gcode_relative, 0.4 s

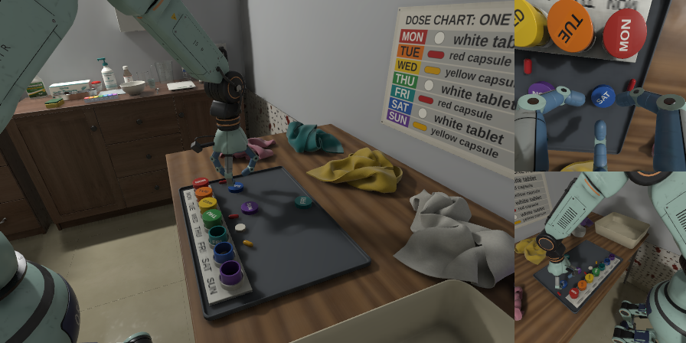R 473 108 825, -1 0 -100, 62 78 -1, 47, tips 0 -32 133, 27 16 133, -27 16 133. Camera 157 -511 1220, 47 74 -48, 83 -56 -6

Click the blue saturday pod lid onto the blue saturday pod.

G91 G1 X4.3 Y3.8 Z-14.7 A0.0 B0.0 C0.0 S47.1
